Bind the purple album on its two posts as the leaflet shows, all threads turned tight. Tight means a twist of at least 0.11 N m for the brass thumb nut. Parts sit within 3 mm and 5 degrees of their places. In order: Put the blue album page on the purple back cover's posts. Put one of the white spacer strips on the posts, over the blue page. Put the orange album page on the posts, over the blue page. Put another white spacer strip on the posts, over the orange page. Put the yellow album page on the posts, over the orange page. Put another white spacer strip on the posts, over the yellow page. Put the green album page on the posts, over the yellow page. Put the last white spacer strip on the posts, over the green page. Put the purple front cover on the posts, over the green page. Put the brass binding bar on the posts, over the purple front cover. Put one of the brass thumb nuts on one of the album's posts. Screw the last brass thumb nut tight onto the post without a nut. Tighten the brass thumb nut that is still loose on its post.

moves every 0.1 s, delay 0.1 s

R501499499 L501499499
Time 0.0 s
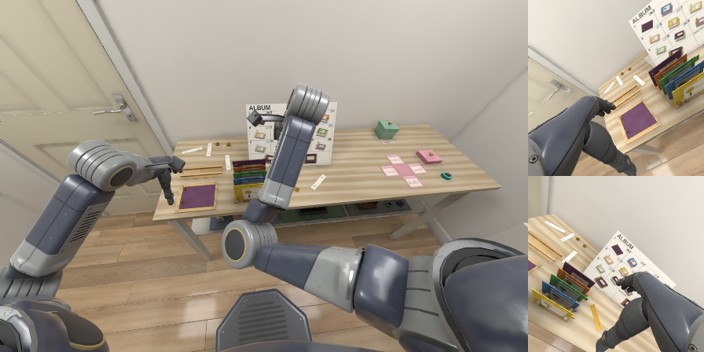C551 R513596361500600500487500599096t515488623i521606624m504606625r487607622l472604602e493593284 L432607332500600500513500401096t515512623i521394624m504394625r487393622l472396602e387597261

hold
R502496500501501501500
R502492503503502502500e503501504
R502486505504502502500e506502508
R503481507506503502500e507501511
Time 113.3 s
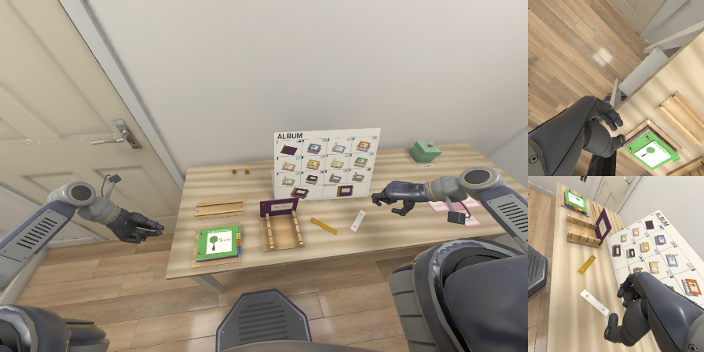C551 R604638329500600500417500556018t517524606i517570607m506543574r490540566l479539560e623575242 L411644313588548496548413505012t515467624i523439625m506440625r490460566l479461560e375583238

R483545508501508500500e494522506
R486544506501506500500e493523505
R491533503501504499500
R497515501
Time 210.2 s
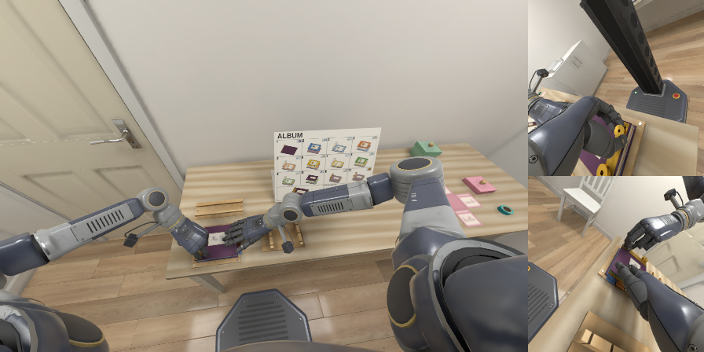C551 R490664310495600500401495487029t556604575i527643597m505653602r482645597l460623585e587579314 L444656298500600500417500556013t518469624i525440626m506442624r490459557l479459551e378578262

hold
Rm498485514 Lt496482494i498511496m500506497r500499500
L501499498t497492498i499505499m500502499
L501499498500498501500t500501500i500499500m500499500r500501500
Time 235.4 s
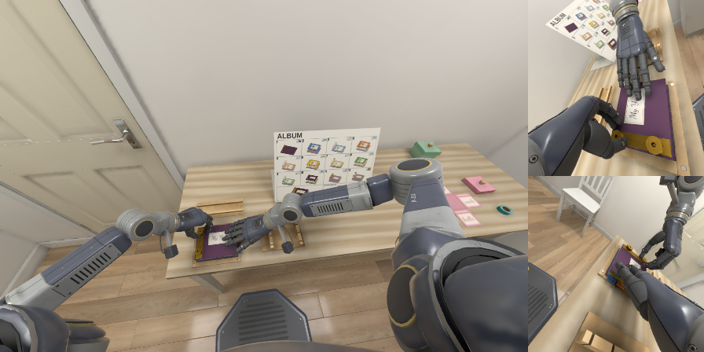C551 R490665310495600500401495487030t556604575i527643597m504653602r482645597l460623585e587580315 L442656317500600499427499432025t518475625i524435625m506435626r491460566l479461559e380593237

L496499488t499498499e498496487
L517499472e500499483
R505506499 L526500474
R505506500 L519500493
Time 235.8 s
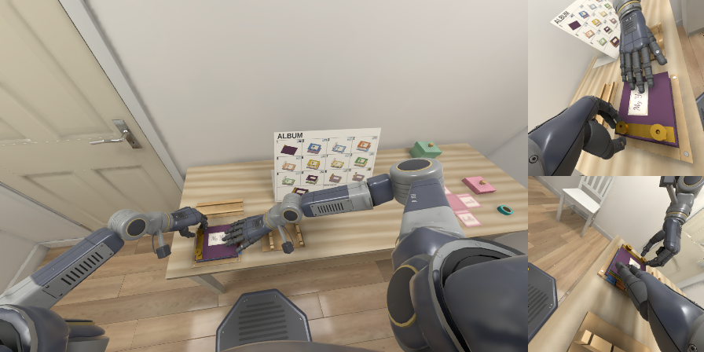C551 R490665310495600500401495487030t556604575i527643597m505653602r482645597l460623585e587580314 L441655313500600500427500432024t515471624i524432626m506433626r491460566l479461559e379591233

Rm500483515 L503500513
L486500525
L478500521
L480499507
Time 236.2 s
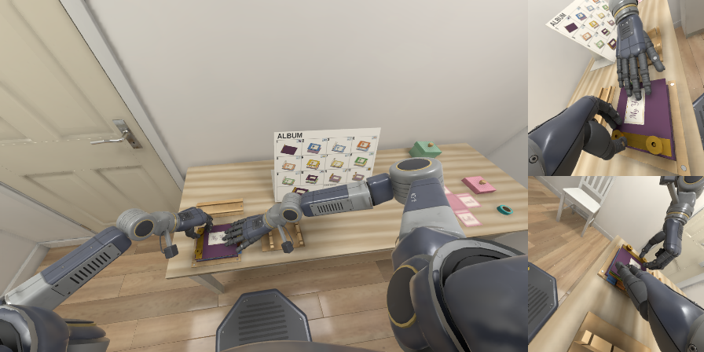C551 R490664310495600500401495487029t556604575i527643597m504653602r482645597l460623585e587579315 L442656317500600499427499432025t518474625i524435625m506435626r491460566l479461559e380592238

L496500487
L516500472
L526500475
L521500492
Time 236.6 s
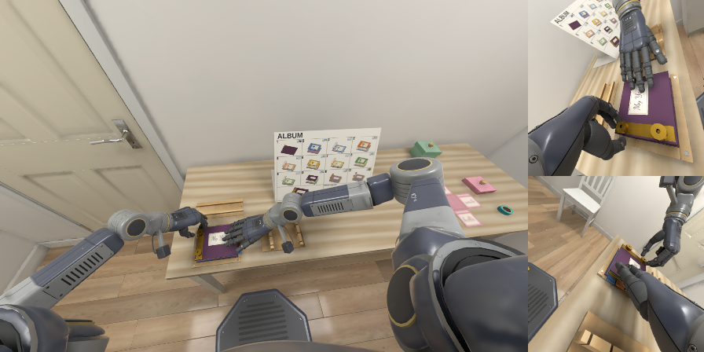C551 R490664310495600500401495487029t556604575i527643597m505653602r482645597l460623585e588579314 L440655314500600500427500432025t515472624i524432626m506433626r491460566l479461559e380592232

Rm499484515 L505499512
L485500525
Rm500484515 L477500521
R504507500 L479499507
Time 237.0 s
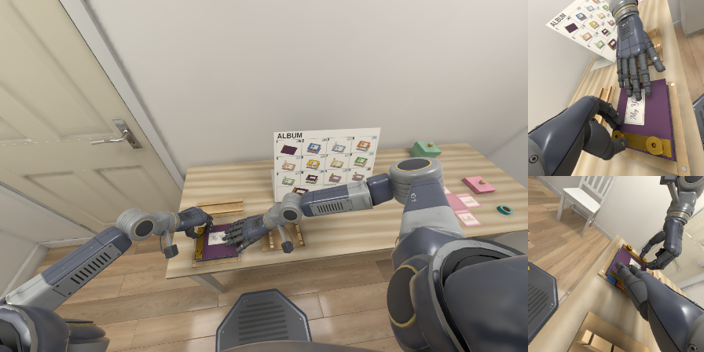C551 R490664310495600500401495487030t556604575i527643597m504653602r482645597l460623585e587579315 L442656317500600499427499432025t519475625i524435625m506435626r491460566l479461559e380593237

L496500487e498495487
L517500472
L526500475
L520500493
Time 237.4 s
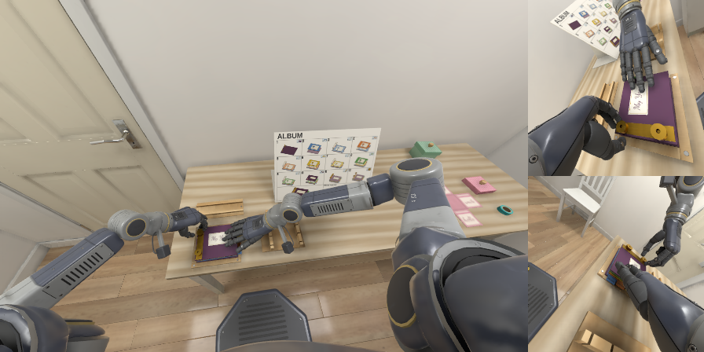C551 R490665310495600500401495487030t556604575i527643597m505653602r482645597l460623585e587580314 L441656313500600500427500432025t515472624i524432626m506433626r491460566l479461559e380592232

L504499512
L485500525
Rm501483515 L477500521
L479499508
